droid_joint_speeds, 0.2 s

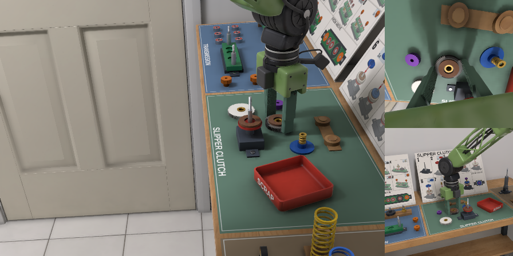R joints -8 54 73 0 53 -168, 1032 136 8, 0 0 -100, -8 -100 0, 56. Torso joints 568. Camera 512 -548 534, 36 77 -53, 89 -46 -6

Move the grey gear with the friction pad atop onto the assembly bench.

[0.00, 0.01, 0.00, 0.00, -0.01, 0.00, 0.58, -0.001]
